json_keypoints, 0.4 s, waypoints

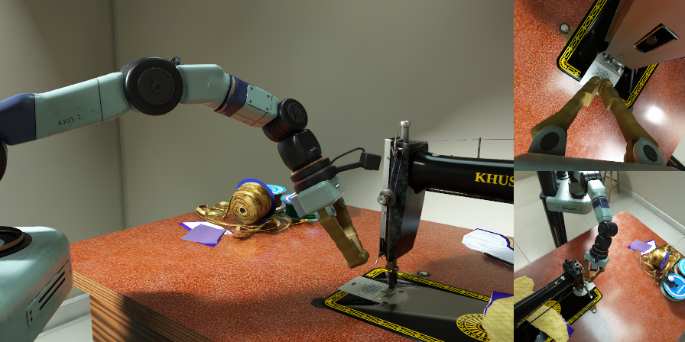R 172 -474 806, -21 -45 -87, -91 42 0, 0. Camera -476 -290 1058, 98 -6 -19, -6 -100 0
{"arm": {"points": [197.6, -419.6, 909.6, 181.1, -478.2, 805.8, 162.9, -469.7, 805.8]}}

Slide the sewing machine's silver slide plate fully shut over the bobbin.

{"arm": {"points": [227.5, -377.8, 961.3, 231.0, -445.8, 857.3, 172.7, -418.5, 857.5]}}
